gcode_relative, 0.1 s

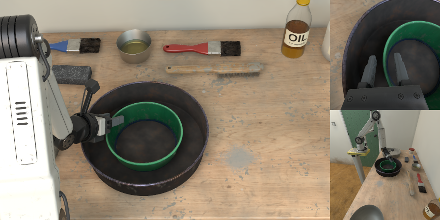R 518 -63 59, 65 -48 -58, -41 -87 26, 32. Camera -230 -249 1044, 62 4 -79, 2 -100 -4

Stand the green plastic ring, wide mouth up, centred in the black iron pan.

G91 G1 X-1.5 Y2.3 Z13.5
